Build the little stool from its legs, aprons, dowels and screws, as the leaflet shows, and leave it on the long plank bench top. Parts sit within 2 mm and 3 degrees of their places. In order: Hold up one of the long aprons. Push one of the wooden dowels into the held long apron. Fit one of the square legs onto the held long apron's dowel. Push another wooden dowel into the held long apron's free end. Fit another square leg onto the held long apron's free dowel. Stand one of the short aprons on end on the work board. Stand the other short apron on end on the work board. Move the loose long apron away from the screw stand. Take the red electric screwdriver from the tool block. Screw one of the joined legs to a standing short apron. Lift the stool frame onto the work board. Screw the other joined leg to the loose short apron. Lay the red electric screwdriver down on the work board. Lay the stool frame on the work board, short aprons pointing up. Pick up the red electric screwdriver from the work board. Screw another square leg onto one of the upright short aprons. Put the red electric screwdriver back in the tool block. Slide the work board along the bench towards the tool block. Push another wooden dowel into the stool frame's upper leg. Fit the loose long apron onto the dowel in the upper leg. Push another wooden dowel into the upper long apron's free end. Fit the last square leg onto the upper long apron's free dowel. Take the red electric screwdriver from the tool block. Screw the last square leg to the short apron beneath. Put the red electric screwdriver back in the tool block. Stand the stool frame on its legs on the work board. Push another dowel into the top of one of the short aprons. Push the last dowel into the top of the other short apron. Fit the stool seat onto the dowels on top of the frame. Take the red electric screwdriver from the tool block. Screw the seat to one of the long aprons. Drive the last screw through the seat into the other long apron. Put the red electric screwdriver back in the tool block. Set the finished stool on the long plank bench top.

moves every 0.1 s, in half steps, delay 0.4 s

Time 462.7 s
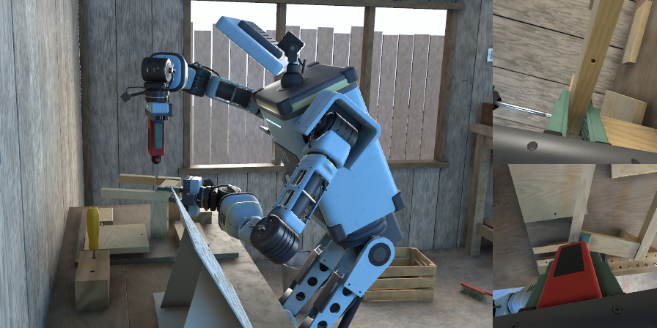C513 R439589676498600500469500595042e459547749 L438626684401495510495600502015e523634607

L500524500501500490500
L500512500501500490500
R494536497 L500504500e492492497
L500500500501500496500e494492497
R496536499 Le498498500
hold
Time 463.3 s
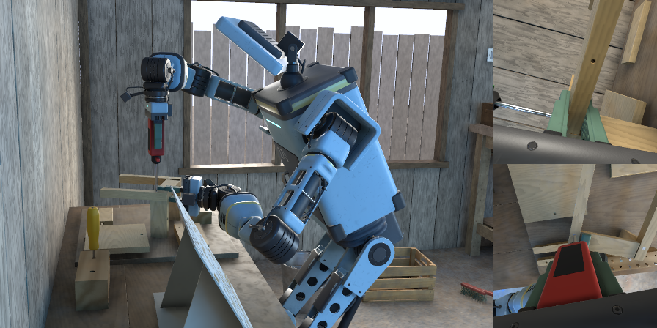C513 R439589676499600500469500595042e459547749 L438626684401496510496600502015e522634607

L498496502
L498474502
R496532499 L499448504498500500500
R496512499 L498420514481504507500
R502488500 L499402526461508513500
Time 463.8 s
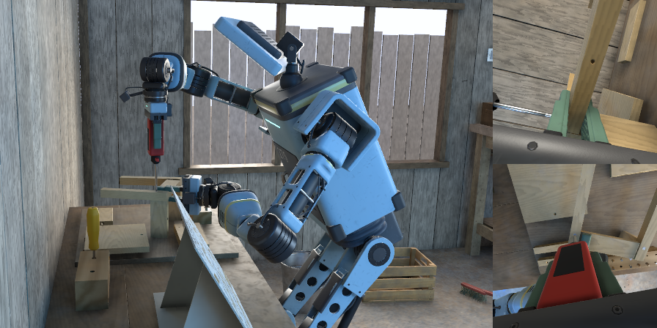C513 R439589676499600499470500595042e459547749 L438627683401500510500600501015e521633606

R504460497 L499408536452512516500e439444500
R503458492 L498408545448514521500e436438504
R504466487 L495420553446514521500
R504478481 L496432563445516523500
R505498475 L496444575443520524500
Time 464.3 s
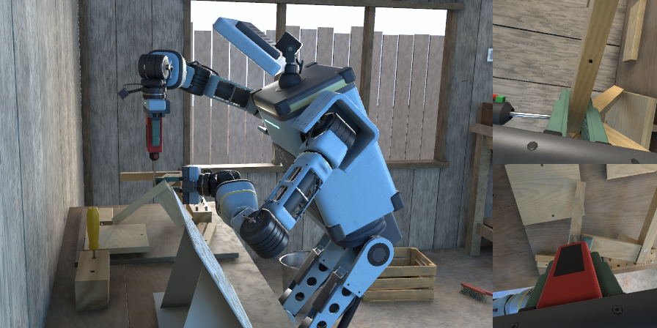C513 R438585676499600502471498596042e461545748 L438619685401505511503599489015e516629606

L497452587445522523500
R507530459 L499460597445524523500e441444542
R503530461 L499464599443524526500
L499472597441524526500
L498486591445520523500
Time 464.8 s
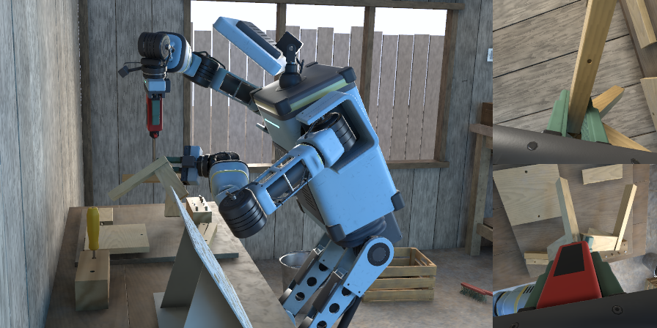C513 R437570681497599517473483595043e467537741 L437607695401503515494584445016e502617611

L498502589444522522500
R509522464 L495512583444522522500
R506518473 L490522564447520523500
R495508493 L493552541456510516500e485478526
L499540522475506509500
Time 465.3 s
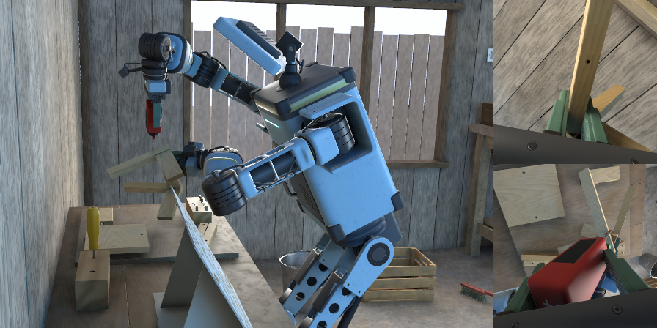C513 R437572680495598517472482594078e467538740 L436605713403501524479548415016e490607623

L501518508
hold
hold
hold
R483516526500502500510 L502512502499500504500
